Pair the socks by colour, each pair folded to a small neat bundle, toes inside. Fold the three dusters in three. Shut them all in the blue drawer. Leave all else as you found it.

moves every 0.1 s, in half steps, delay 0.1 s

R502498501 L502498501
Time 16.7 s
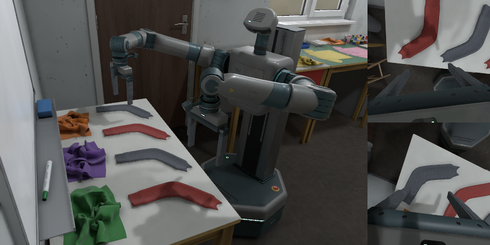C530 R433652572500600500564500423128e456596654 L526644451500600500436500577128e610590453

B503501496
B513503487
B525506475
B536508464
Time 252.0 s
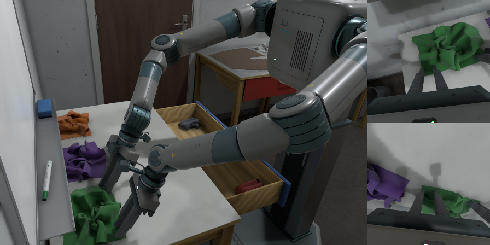C530 R442670432460586469561500420028e488576527 L462670390452587485470500595028e563567376

hold
L502504501500500500490
hold
L503504499500500500509
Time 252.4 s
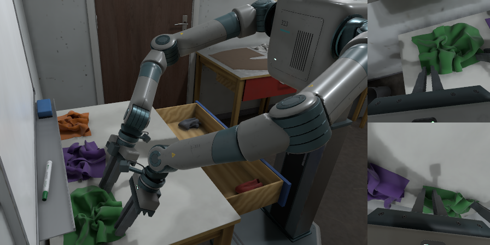C530 R442670432460587470561500420022e488575527 L462670390452587485470500595014e563567375

hold
R502504501500500500496 L503504499500500500495
hold
hold
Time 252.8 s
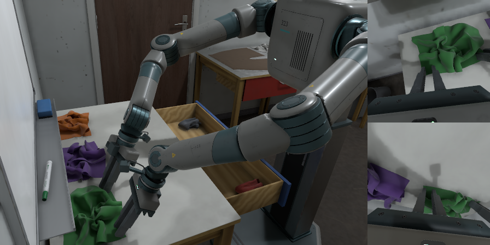C530 R442670432460587470561500420018e488575527 L461670390452586485470500596018e563567375

hold
R502504501500500500494 L502504501500500500495
hold
R504504502500500500496 L504504502500500500496
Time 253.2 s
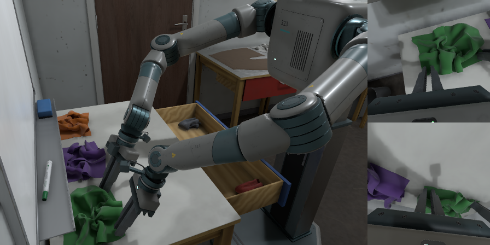C530 R442670432460587469561500420013e488576527 L461670390452586485470500596013e563567375

hold
hold
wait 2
R504504502501500498497 L504504502499500497497
hold
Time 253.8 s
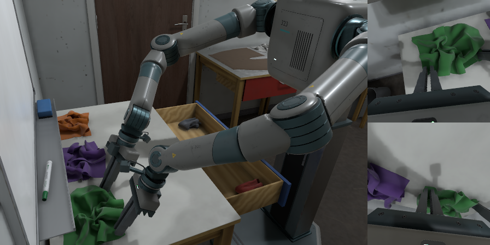C530 R442670432460586469560500420002e488576527 L461670390451586485471500596005e563567375

R502504501500500500506 L503504499
Le491500509
hold
R503504503500500500497
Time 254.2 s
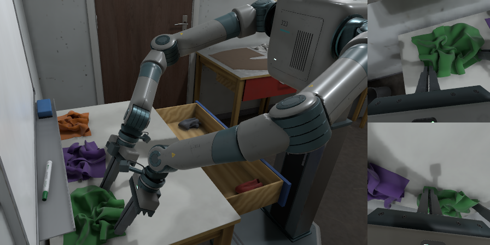C530 R442670431460586469560500420005e488575527 L461670390452587485471500596004e562567376

hold
R503504503503500499507
hold
hold
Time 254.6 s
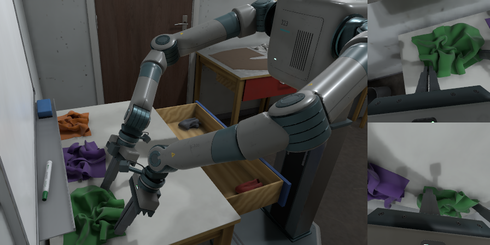C530 R442670432460586470560500420004e488575527 L461670390452587485471500596004e562567376

hold
R502498501500500500500 L502498501500500500500
hold
hold
hold
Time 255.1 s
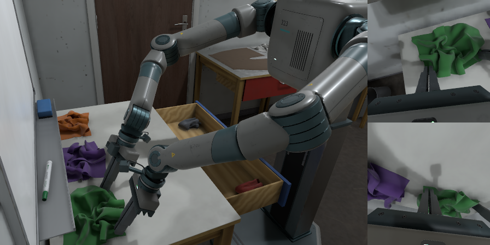C530 R442670431460587470560500420004e488575527 L461670390452587485471500596004e563566375

hold
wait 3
R502492501500500500504 L502500501500500500495
R502486501500500500508
R504480502
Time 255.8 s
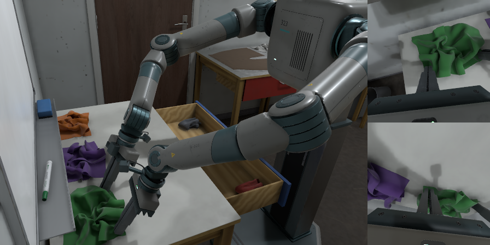C530 R442669431460587470560500420012e488575527 L461670389452587485471500596002e563566375

R504480500500500500513
R506484496
R508490492500502500514
R512494488
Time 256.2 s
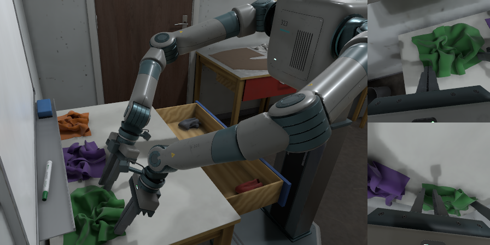C530 R442667431460587470560500420039e487573527 L461670389452587485470500596002e563566375

R513496486500504500513
R511496485500504500500
R509498489500504500500
R507502494
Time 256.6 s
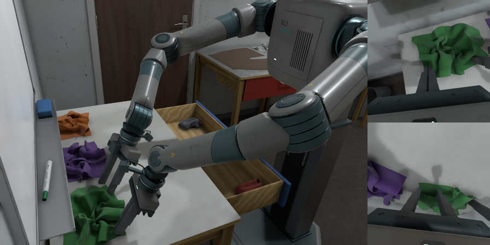C530 R444667428460587471559500419052e488573525 L461670389452587486470500596002e563566375

R504506500
R502512501
R502516501
R502518501
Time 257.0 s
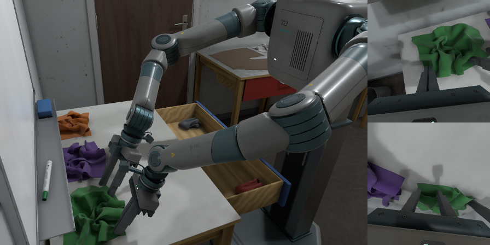C530 R444668428459587471558500419052e489575524 L461670389452587485470500596002e563566375

R502516501
hold
R501506503
hold
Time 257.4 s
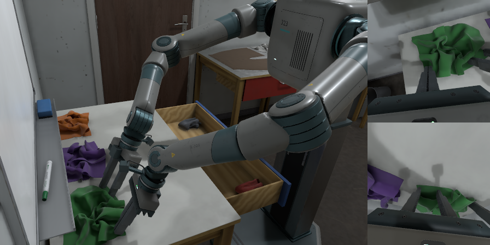C530 R444670428459587471558500419052e489576523 L461670389452587485470500596002e563566376

hold
R501506503500500500490
R501506503500500500490
R501506503500500500490
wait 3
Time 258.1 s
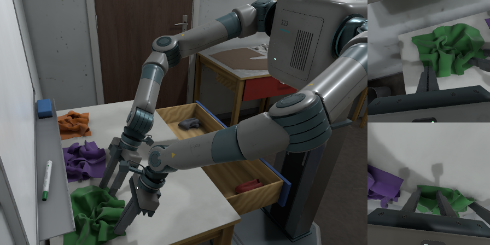C530 R444670428459586471558500419042e489576523 L461670389452587485470500596002e562567376

R503506503500502500494
hold
hold
hold
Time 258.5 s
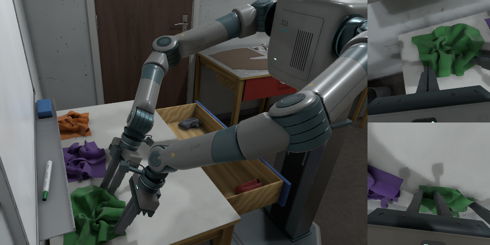C530 R444670428459586471558500418036e489576523 L461670389452587485470500596002e562567376

R503506503501500498492
hold
R503506503501500498492
hold
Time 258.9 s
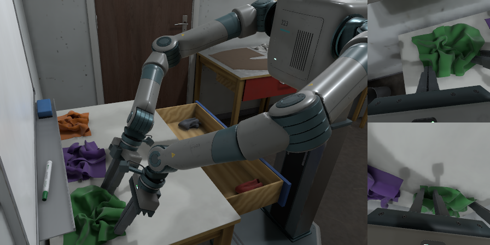C530 R444670428459586471558500418021e489576523 L461670389452587485471500596002e563566376

R501506503502500501492
hold
R503506503500500500494
hold
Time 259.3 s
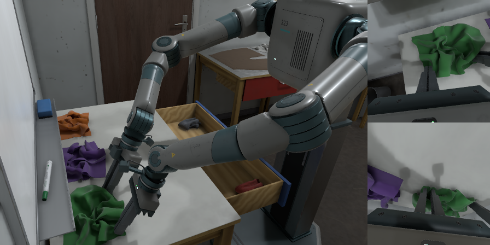C530 R444670428459586471558500418006e489576523 L461670389452587485470500596002e562567376

R502506505501500498495
hold
hold
hold
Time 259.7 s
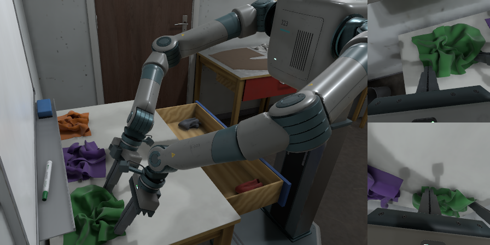C530 R444670428459586471558500418002e489576523 L461670389452587485471500596002e563566376

R506492507 L505488502
R509478510503502497500 L511474505499498497500
R511460514 L517456505500496496500
R515442515502504495500 L521444507501494494500
R519432522502504495500 L525438507503494493500
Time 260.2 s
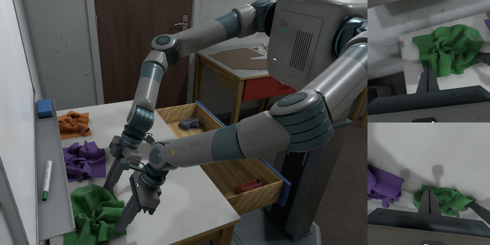C530 R445667429460587472557500418002e488573525 L463666390453587485469500595002e564563373

R519428522503506493500 L526434510503496493500e501452487
R521432522506506492500 L527436512504496491500
R520432520506506492500 L527434512502496490500
R521434522507506490500 L528436515503496488500
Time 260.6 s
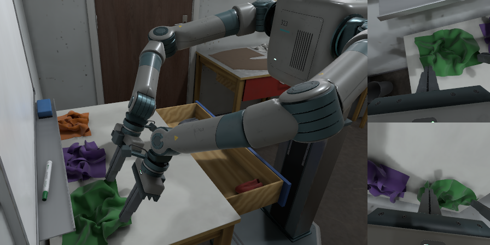C530 R448656432462589475555500416002e485565529 L467656391457589485467500594002e565555371

R523432521507506490500 L528434515503496488500
R527432523508504488500 L529432517504496486500
R526430525508506488500 L529430517506496487500
R526430525508506488500 L529428517506498487500e500452496
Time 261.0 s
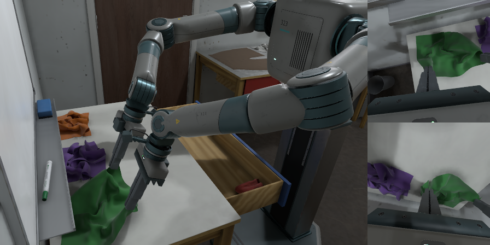C530 R451646435467592479552500415002e483558531 L471646393463592486465500594002e566547369

R526430525508506486500 L531428518507498485500
R525428522508506486500 L529428517505498485500
R523428523508504486500 L528428517505496485500
R521428522508504486500 L526428516505496485500
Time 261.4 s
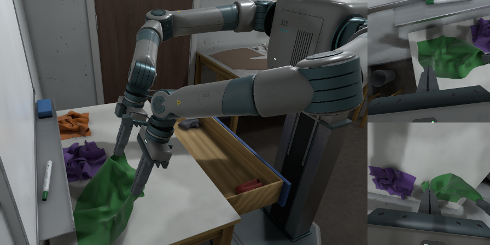C530 R455635439472595484550500413002e482550533 L475635396470595488464500593002e567539368

R518428523508504486500 L522426514507496485500
R514426522508506488500 L520426513507498485500e497460507
R514424522508504488500 L518422514506498487500
R513418521506504487500 L515418515506498487500
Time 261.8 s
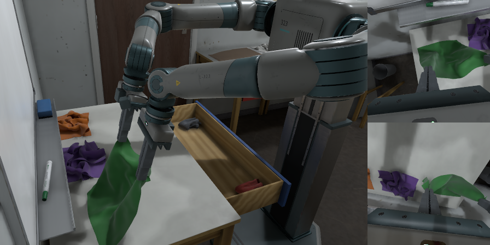C530 R458623442479597489548500412002e481544534 L479623398478597491462500592002e567533368

R512414523507504485500 L514414517505496485500
R509410524507504485500 L513412519505496485500
R511410525508504486500 L513410521507496485500
R509410524508504486500 L511408520507496485500e485458524
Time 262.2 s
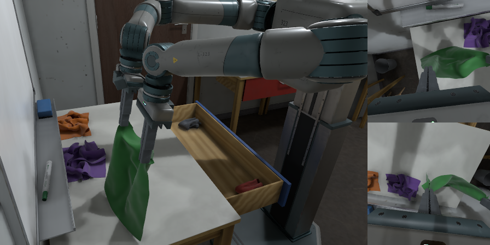C530 R459610445486599492546500411002e481536535 L480610400486599493460500592002e566526370

R509412524508504486500 L511410520507496485500e483456528
R508414521507504485500 L509414519506496487500
R508420521506502487500 L507420518506498487500
R506426520505502489500 L505428518505498489500
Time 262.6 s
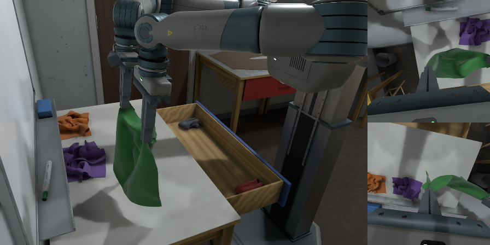C530 R460596449493600497544500410002e482529535 L482596403493600497458500591002e565519374

R505436518504502491500 L506436516505498489500
R505446513503502493500 L505446513
R504460511505502494500 L507458510503498493500
R504474506 L504474506
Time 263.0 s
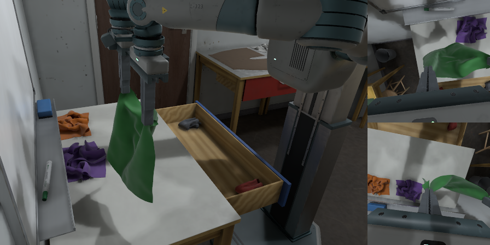C530 R460587451499600499543500410002e483525535 L482587405498600499458500591002e563515376

hold
hold
R503496503
hold
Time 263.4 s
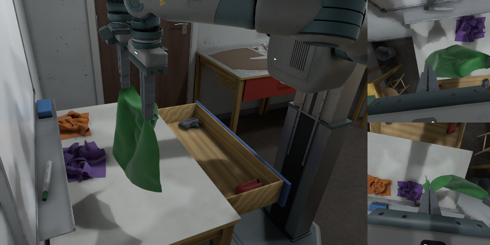C530 R460584452500600500543500410002e483524534 L482584406500600500457500590002e563515377

hold
hold
hold
hold
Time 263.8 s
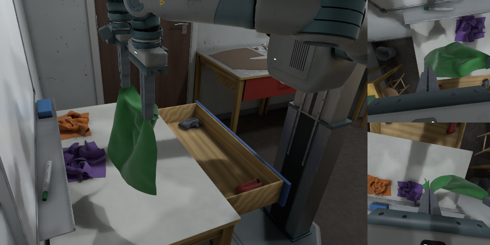C530 R461584452500600500543500410002e483524534 L482584406500600500457500590002e563515377

hold
hold
hold
hold
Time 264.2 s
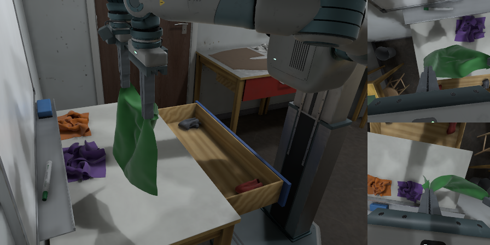C530 R461584452500600500543500410002e483524534 L482584406500600500457500590002e563515377

hold
hold
hold
hold
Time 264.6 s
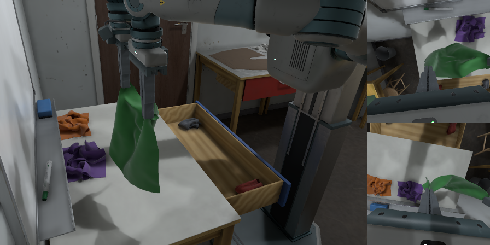C530 R461584452500600500543500410002e483524534 L482584406500600500457500590002e563515377

hold
hold
hold
hold
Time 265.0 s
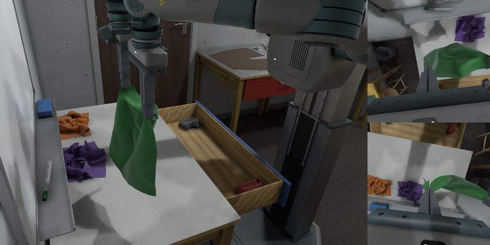C530 R461584452500600500543500410002e483524534 L482584406500600500457500590002e563515377

hold
hold
hold
hold
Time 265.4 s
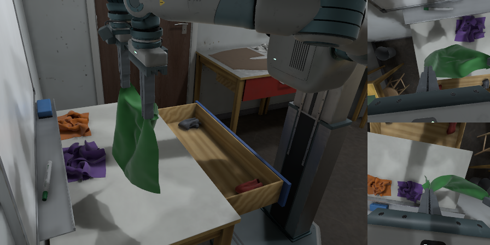C530 R461584452500600500543500410002e483524534 L482584406500600500457500590002e563515377

hold
hold
hold
hold
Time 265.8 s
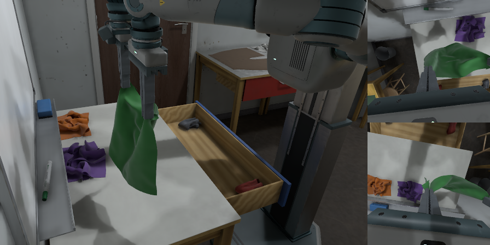C530 R461584452500600500543500410002e483524534 L482584406500600500457500590002e563515377

hold
hold
hold
hold
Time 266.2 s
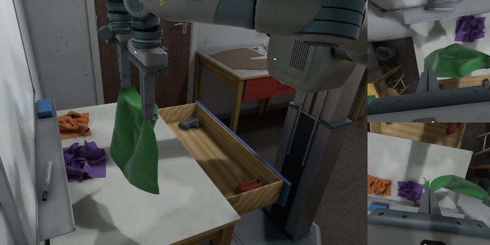C530 R461584452500600500543500410002e483524534 L482584406500600500457500590002e563515377

hold
hold
hold
hold
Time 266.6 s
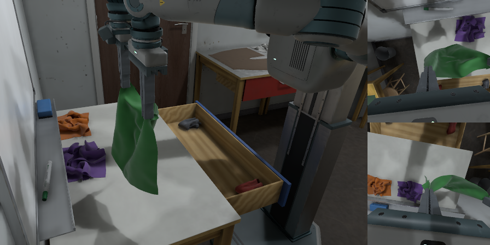C530 R461584452500600500543500410002e483524534 L482584406500600500457500590002e563515377

hold
hold
hold
hold
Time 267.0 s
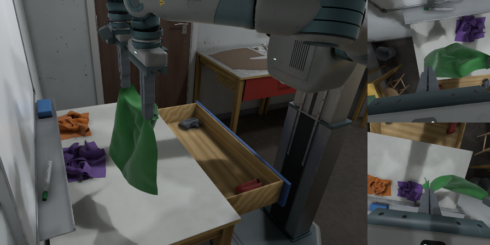C530 R461584452500600500543500410002e483524534 L482584406500600500457500590002e563515377

hold
hold
hold
hold
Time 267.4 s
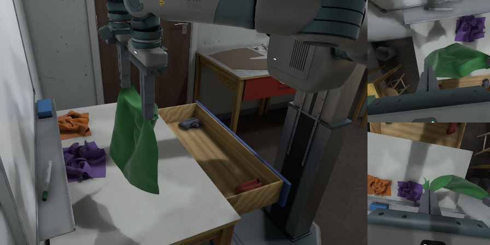C530 R461584452500600500543500410002e483524534 L482584406500600500457500590002e563515377

R496508505 L499508502
R490520509 L496520500
R482536516 L489536500
R477546518 L486546498
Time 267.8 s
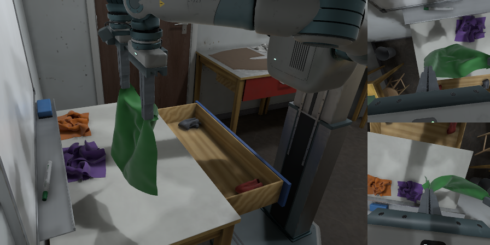C530 R460586452500600500543500410002e482526535 L482586406500600500457500590002e562517377

R473554521 L483556499e479532513
R473560521 L485558500
R477562523 L487560499
R482562521 L491560500499500502500
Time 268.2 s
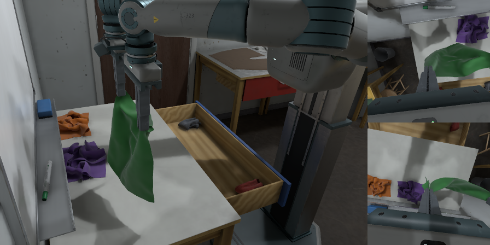C530 R455595455500600500543500410002e481531537 L479595405501600500457500590002e560521378

R489560519499500502500 L497558503
R495556515498500504500 L501558507498500504500
R502556514498500505500 L507556510498500505500
R507556514498500505500 L511556509498500505500
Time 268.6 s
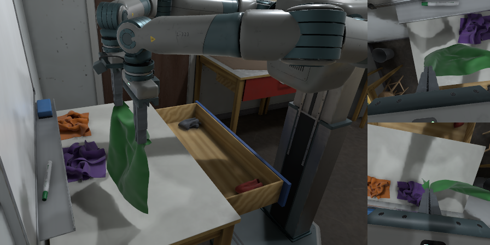C530 R453605458499600500543500410002e480536540 L478605406499600500457500590002e559526378

R513556515495500506500 L513556510497500507500e501522494
R516556514495500506500 L516556509497500507500e504522491
R520554513495500506500 L521554512497500507500
R524552515497502507500 L527554514497500507500
